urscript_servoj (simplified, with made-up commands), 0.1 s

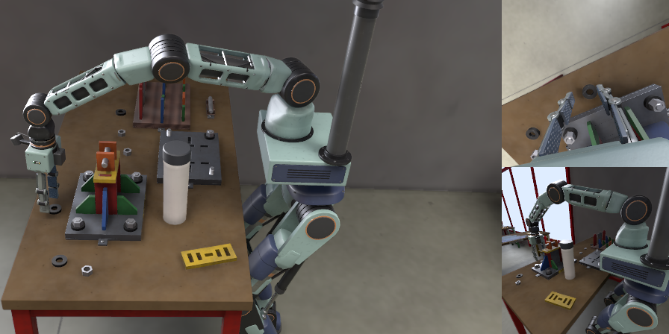R joints -18 70 -20 55 22 58 8, 684 97 794, 1 0 -100, -18 -98 0, 54. Torso joints 362. Base. Camera 347 1422 1839, -13 -82 -56, -99 9 10
servoj([-0.3082, 1.2226, -0.3569, 0.9537, 0.3915, 1.0145, 0.1459])
rq_move(155)
set_torso([0.362])
set_base([0.000, 0.000, 0.0000])

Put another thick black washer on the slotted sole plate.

servoj([-0.3061, 1.2142, -0.3535, 0.9880, 0.3929, 0.9892, 0.1333])
set_base([0.000, 0.000, 0.0002])
